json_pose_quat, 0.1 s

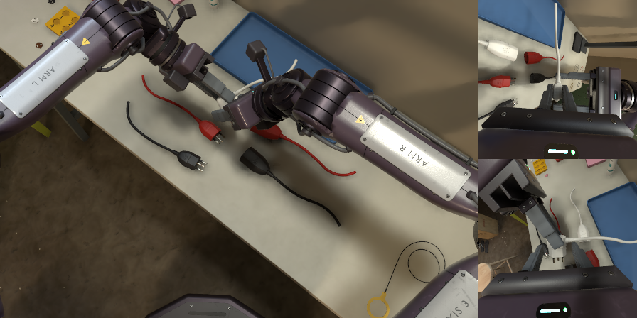R 560 -66 171, 28 52 -81, 65 -72 -23, 56. L 578 -52 180, -32 -73 -60, -31 -52 79, 17. Camera 171 -94 977, 33 1 -94, 4 -100 0
{"right": {"position": [0.560, -0.066, 0.171], "rotation": [0.209, -0.898, -0.310, -0.230], "gripper": 0.056}, "left": {"position": [0.578, -0.052, 0.180], "rotation": [0.439, 0.869, -0.215, -0.074], "gripper": 0.017}}

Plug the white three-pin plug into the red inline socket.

{"right": {"position": [0.556, -0.078, 0.181], "rotation": [0.208, -0.896, -0.319, -0.227]}, "left": {"rotation": [0.439, 0.869, -0.215, -0.073], "gripper": 0.000}}
